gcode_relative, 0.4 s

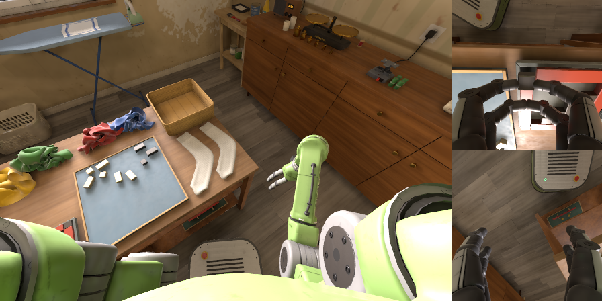R 359 -285 71, 0 0 -100, 0 100 0, 126, tips 18 -74 147, 18 74 147, -18 74 147, -18 -74 147. L 143 533 53, 13 7 -99, -48 88 0, 20, tips 18 17 131, 18 -19 131, -18 -6 131, -18 5 132. Base. Camera 101 -5 742, 55 -4 -84, -8 -100 0

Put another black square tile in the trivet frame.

T2 G91 G1 X-0.5 Y3.3 Z-2.8 A0.0 B0.0 C0.5 S5.0
